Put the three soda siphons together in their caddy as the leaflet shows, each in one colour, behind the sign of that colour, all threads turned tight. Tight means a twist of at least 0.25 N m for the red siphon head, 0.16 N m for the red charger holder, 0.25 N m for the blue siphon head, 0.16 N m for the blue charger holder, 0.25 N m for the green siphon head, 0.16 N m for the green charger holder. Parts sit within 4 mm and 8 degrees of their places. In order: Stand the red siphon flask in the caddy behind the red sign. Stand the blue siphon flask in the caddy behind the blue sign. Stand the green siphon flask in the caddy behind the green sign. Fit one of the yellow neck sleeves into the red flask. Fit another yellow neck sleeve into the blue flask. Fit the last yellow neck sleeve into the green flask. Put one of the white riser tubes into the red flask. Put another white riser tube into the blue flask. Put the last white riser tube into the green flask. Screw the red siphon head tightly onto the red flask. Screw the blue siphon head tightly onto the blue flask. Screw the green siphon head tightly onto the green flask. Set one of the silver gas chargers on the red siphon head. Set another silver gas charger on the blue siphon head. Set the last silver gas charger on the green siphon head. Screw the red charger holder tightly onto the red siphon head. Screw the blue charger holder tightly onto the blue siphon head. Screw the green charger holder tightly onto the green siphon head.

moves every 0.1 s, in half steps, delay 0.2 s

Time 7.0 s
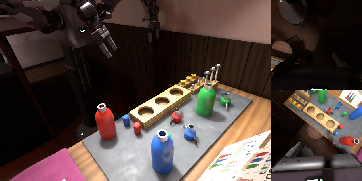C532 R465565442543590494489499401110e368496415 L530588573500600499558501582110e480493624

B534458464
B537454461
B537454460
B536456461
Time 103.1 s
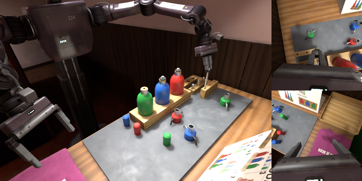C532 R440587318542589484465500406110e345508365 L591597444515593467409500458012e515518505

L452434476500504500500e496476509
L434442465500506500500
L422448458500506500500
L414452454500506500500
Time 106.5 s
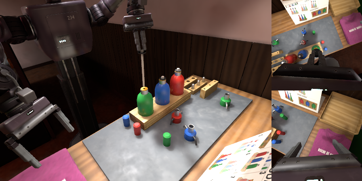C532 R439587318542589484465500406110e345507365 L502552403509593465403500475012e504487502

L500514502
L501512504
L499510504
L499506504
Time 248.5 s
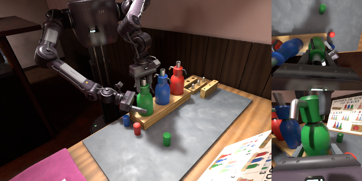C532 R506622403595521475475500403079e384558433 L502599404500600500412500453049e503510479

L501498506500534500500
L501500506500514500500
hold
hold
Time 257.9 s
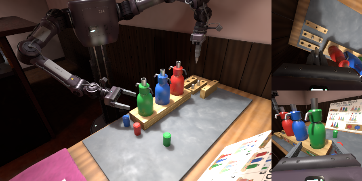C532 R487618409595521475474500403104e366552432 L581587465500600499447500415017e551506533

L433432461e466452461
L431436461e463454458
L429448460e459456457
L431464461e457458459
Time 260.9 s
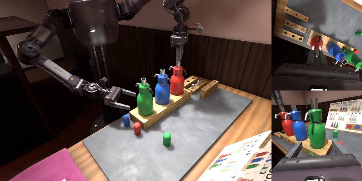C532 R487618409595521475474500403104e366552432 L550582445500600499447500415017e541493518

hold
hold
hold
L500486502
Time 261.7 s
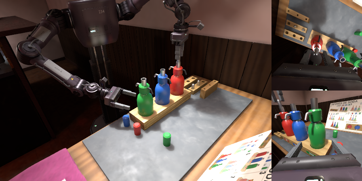C532 R487618409595521475474500403104e366552432 L550577445500600500447500415043e540492518

L533474516
L550506522500496500500
L563536530
L568556535500496500500e521528507
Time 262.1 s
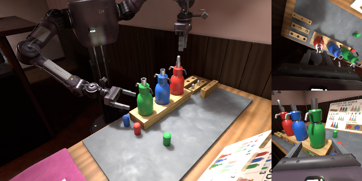C532 R486618409595521475474500403104e366552432 L554568446501600500448501415043e538488520

L563564536
L557570537498498500500e527544509
L553572536498496500500e529556507
L549574535e526560502
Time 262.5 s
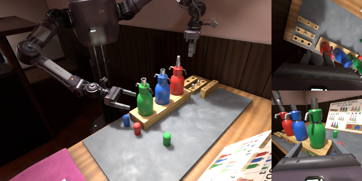C532 R487618409595521475474500403104e366552432 L571581454500600500451500413043e543494523

L547578534500498500500e523564506
L543580533500496500500e518564500
L539582534e514560501
L532582530499498498500e511558498
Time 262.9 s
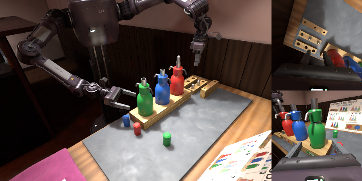C532 R487618409595521475474500403104e366552432 L582599462499600500453500412043e550506526

L524582527e506558493
L516572518500498500500e501556486
L508554510500498500500
L501534506
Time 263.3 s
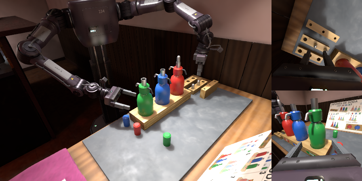C532 R487618409595521475474500403104e366552432 L589618468500600500454500411043e553519527

hold
hold
hold
L498498501
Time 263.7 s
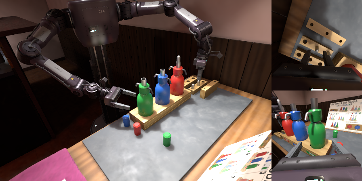C532 R487618409595521475474500403104e366552432 L590625469500600500455500411043e553525526

L498510501
L496528501
L496540501
L498542501
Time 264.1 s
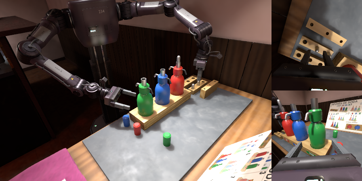C532 R487618409595521475474500403104e366552432 L590626469500600500455500411043e552525526

L498530501
hold
L496498501
L495496503500498500470
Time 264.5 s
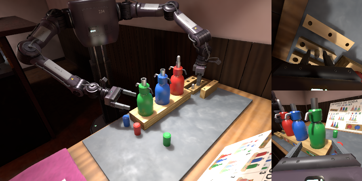C532 R487618409595521475474500403104e366552432 L590635468499600500455500411043e551530523

hold
L498498501
hold
hold
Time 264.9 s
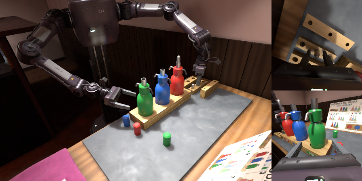C532 R487618409595521475474500403104e366552432 L590634469499600500456500410037e551530523

hold
L497494503499500498493
L497474503
L496450501500500500504
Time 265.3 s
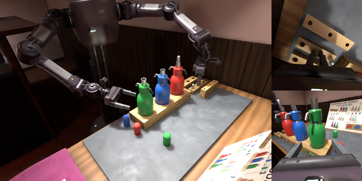C532 R487618409595521475474500403104e366552432 L590634468500600500456500410017e551530523

L494424501
L494406499
L490400498
L485400494
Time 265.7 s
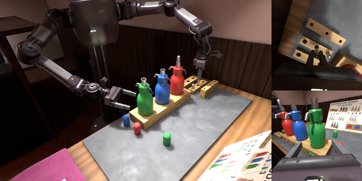C532 R487618409595521475474500403104e366552432 L590622468500600500456500410017e553525527

L478400490
L472402487e490454489
L467404482e485448486
L462406478e480444479
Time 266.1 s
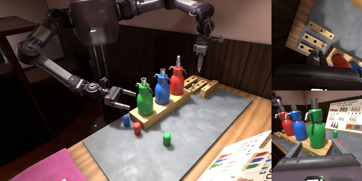C532 R487618409595521475474500403104e366552432 L588603467500600500456500410017e553516531

L457412475e476444472
L451416472e472446471
L444420466e467446467
L439426463e462448462
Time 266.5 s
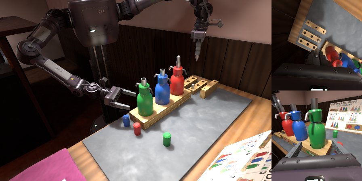C532 R487618409595521475474500403104e366552432 L579580461500600500456500410017e549503529

L434436459e459452459
L428446456e457458457
L424456450e452460453
L420466448e446464452
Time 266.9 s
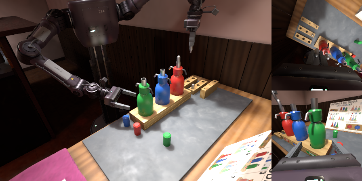C532 R487618409595521475474500403104e366552432 L566565451500600500456500410017e542491523

L416480447e450478451
L416494447
L418508447
L420522448
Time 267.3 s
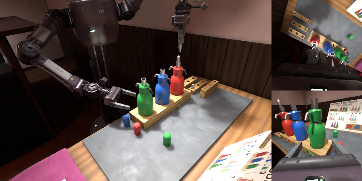C532 R487618409595521475474500403104e366552432 L548559439500600500456501410017e532483514

L425534453
L434544459
L455542473
L475536486
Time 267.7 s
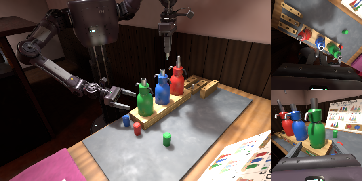C532 R487618409595521475474500403104e366552432 L531565427500600501456501410017e525486504

L488520497
L497506503
hold
hold
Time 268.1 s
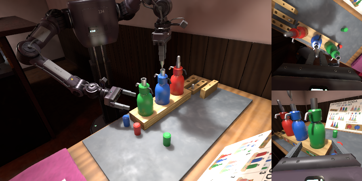C532 R487618409595521475474500403104e366552432 L526571424500600500456500410017e524490499

hold
hold
L501498504
L503500505
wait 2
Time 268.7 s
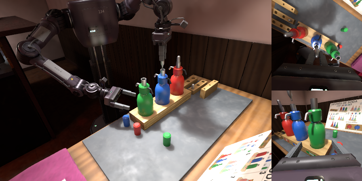C532 R487618409595521475474500403104e366552432 L526571424500600500456500410017e524490499

hold
L499502504
L501508504
L501514504
L499518504
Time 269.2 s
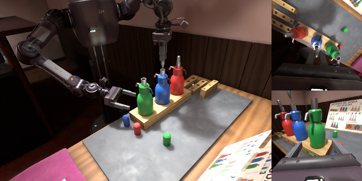C532 R487618409595521475474500403104e366552432 L526572424500600500456500410017e524490499

L499526504
L499532504
L500528502
L500520502
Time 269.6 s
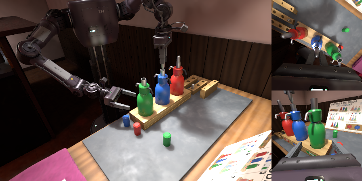C532 R487618409595521475474500403104e366552432 L527576424500600500456500410017e526493499

L499514504
L499508504
hold
hold
